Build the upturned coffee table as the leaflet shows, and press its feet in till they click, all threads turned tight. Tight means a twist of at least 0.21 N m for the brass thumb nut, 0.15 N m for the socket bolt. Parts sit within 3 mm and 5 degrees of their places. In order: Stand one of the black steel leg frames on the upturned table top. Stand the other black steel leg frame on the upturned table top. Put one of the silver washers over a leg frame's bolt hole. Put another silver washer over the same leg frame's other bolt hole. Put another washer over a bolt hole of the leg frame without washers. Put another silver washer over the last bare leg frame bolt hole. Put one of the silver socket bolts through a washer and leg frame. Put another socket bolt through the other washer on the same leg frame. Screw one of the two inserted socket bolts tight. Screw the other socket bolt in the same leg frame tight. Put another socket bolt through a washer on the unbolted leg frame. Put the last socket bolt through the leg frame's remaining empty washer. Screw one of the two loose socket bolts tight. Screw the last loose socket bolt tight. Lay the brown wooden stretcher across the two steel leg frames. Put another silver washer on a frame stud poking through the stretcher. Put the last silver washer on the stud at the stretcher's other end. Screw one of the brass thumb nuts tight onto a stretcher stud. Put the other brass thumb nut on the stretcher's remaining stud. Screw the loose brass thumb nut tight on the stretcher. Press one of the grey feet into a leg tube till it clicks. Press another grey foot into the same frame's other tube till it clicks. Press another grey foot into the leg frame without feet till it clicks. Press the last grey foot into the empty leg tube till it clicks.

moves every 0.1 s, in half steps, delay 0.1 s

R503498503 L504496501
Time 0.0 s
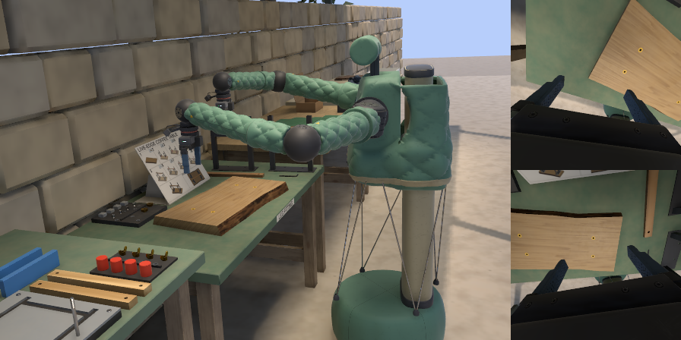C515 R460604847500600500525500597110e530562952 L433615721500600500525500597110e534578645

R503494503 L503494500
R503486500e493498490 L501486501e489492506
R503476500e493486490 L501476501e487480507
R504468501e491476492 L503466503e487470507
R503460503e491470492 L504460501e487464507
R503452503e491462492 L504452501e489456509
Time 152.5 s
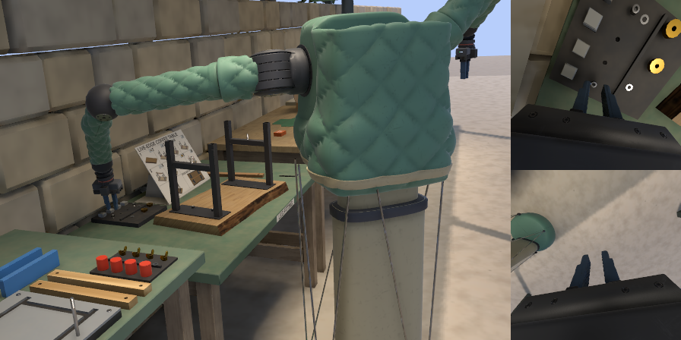C515 R723558816500600500565500576023e726438706 L339667768503598519599500487023e377541661

L498532496
L499526499
L501518499
L501510499
L501504499
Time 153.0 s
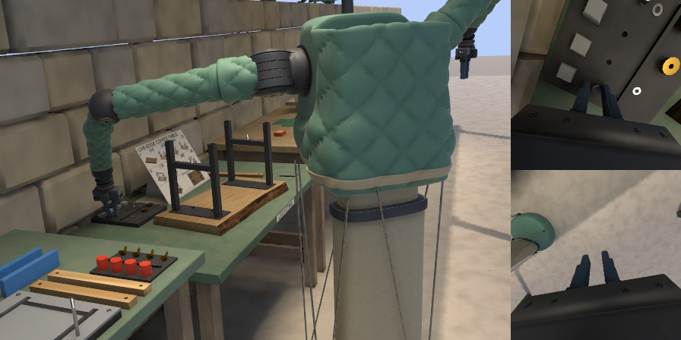C515 R723558816500600500565500576023e726438706 L338675767503598519599500487023e378545664

hold
L501496499
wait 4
L500496497
hold
hold
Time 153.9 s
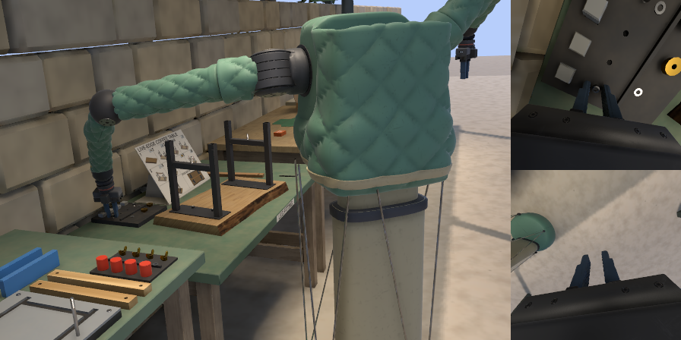C515 R723558816500600500565500576023e726438706 L338675767503598519599500487023e378545664

hold
L501496499500500500478
hold
hold
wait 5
L503478497
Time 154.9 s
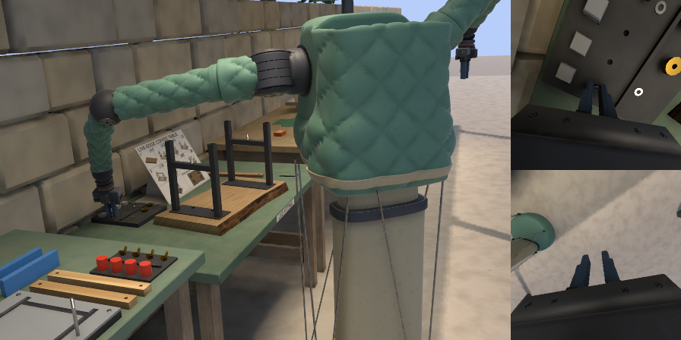C515 R723558816500600500565500576023e726438706 L338675767503598519599500487012e378545664

L506462500e499482499
L521456509e499478501
L544462523e500482511
L570462537500502500500e500486520
L587460548e503480523
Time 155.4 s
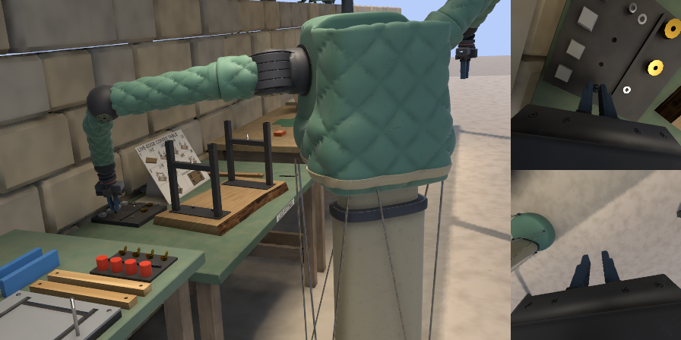C515 R723558815500600500565500576023e726438706 L344667770502598519599500487012e377539662

L594460552500502500500e505482530
L597460552500502500500e505486538
L599462553500504500500e507492542
L596462553500506500500e508494547
L595462555500506500500e511492552
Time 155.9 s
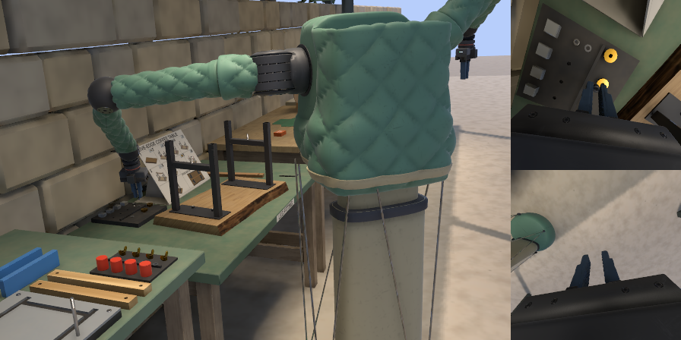C515 R723559816500600500565500576023e726438706 L369658785503598519599500484012e378534669

L592466555499506499500e514492555
L593464562500510497500e517492563
L593466562501514499500e520494572
L592470560500518500500
L593474562500520500500
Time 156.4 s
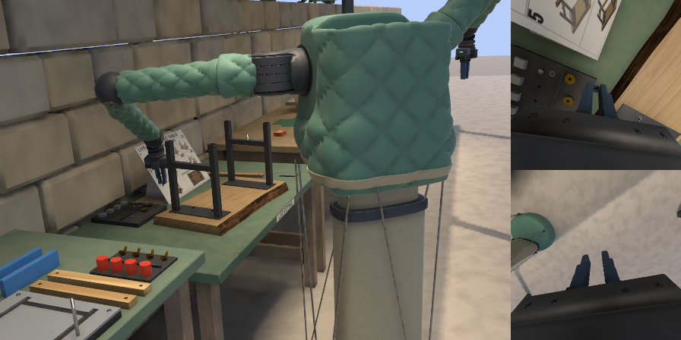C515 R723558816500600500565500576023e726437707 L393649801505598518597500475012e382531682

L597484555500520500500e529502577
L600492546500520500500
L607500542501518499500
L607508533501514499500e534512571
L608512526500510500500e535510570
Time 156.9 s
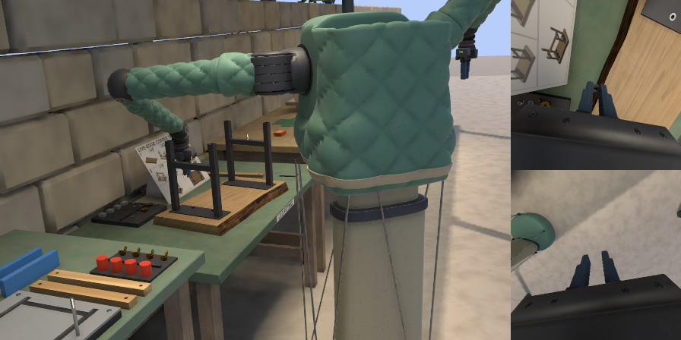C515 R723559816500600500565500576023e726437706 L420647815508598517591500459012e388532699

L608514523500508500500e537512569
L611518520500506500500e540518568
L606514519501506499500e542518568
L611516517e545518568
L611520515500504500500e550522570
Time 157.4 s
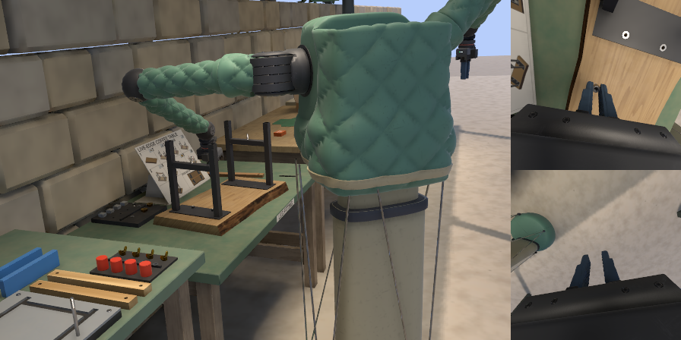C515 R723558816500600500565500576023e726437706 L449652821509598517588500453012e397534715

L611522515e554524571
L609520516501502499500e555526567
L606522516501502499500e559528568
L604524513e562526568
L582524510500502500500e555528555
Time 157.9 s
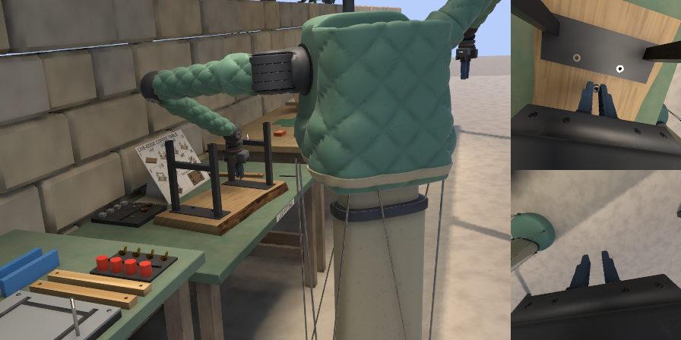C515 R723559816500600500565500576023e726437706 L476658826510598517587500451012e407538728

L557518507
L527510504
hold
L498496496
hold
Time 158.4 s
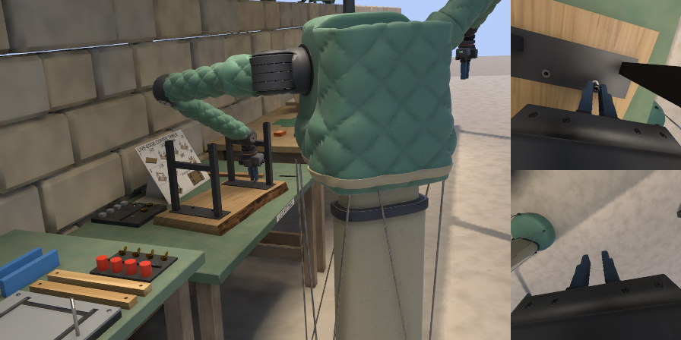C515 R723559816500600500565500576023e726437706 L489662828510598516587500450012e415541735

hold
hold
L499498499
L497498497
hold
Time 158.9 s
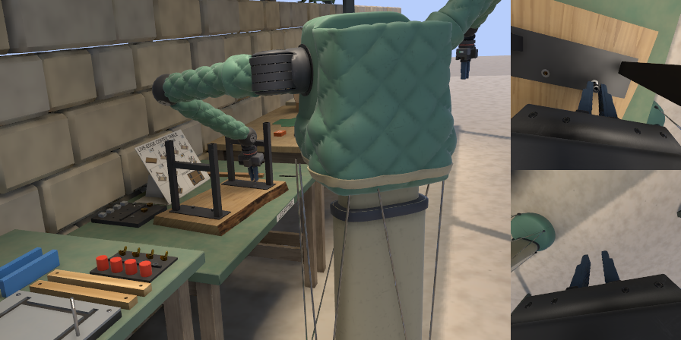C515 R723559816500600500565500576023e726437706 L489662828510598516587500450012e415542735

hold
hold
hold
hold
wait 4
L498506496
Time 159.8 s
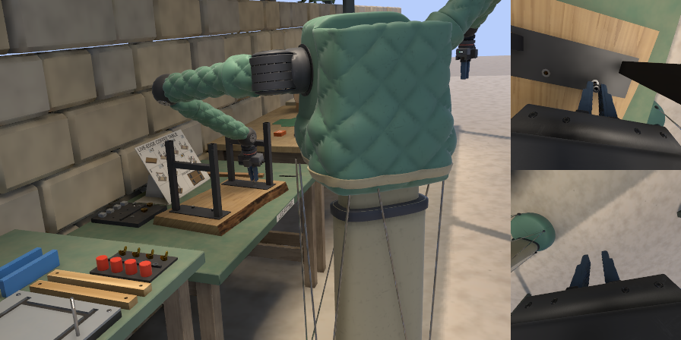C515 R723559816500600500565500576023e726437706 L489662828510598516587500450012e415542735

L497516497
L499516499
L499508499
L499504499
L499504499
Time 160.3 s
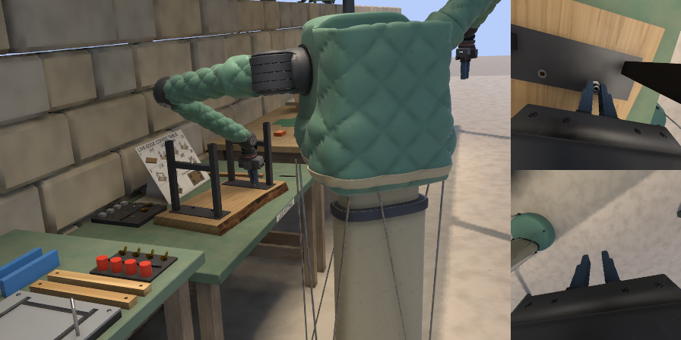C515 R723559816500600500565500576023e726437706 L489666828510598516587500450012e415544736

L500502497
L498502496
L498502496
L499504499
L499504499
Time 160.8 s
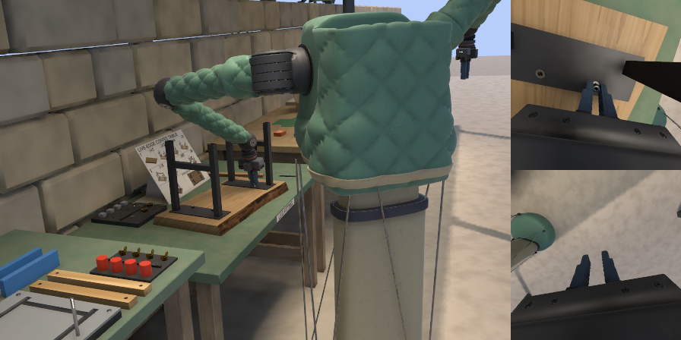C515 R723559816500600500565500576023e726437706 L489668828510598516587500450012e416545736

L499504499
hold
hold
L500500497500500500510
hold
hold
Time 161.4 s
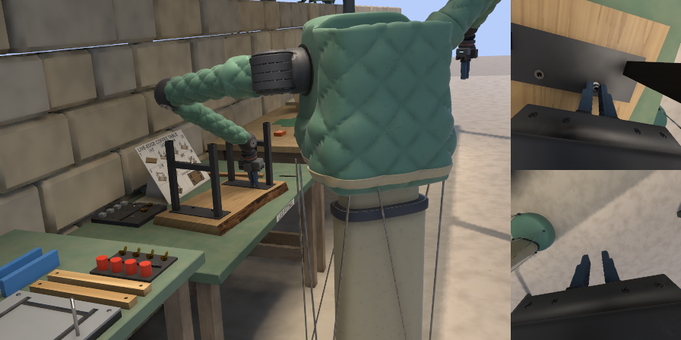C515 R723559816500600500565500576023e726437706 L489668828510598516587500450022e416546736

hold
L497488497
L493474496500498500500
L473462496500492500500e490484493
L443460498500482500500e480478483
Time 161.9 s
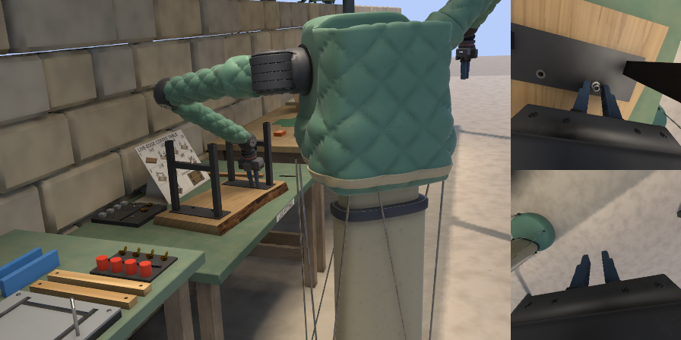C515 R723559816500600500565500576023e726437706 L488666828509598516587500451022e414543734

L414458500500472500500e468480470
L398462499500466500500e464482463
L391462498500464500500e465482464
L388464495500462500500e467482463
L389468491500464500500e470488462
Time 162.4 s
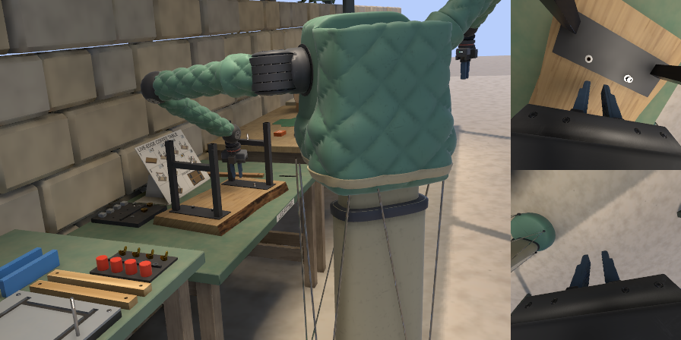C515 R723559816500600500565500576023e726438705 L464656828505598518597500477022e403536723

L384468488501464501500e468488458
L385474484501466501500e469492457
L386478480500466500500e471496455
L388480475500468500500e474498458
L389486468500470500500e477494461
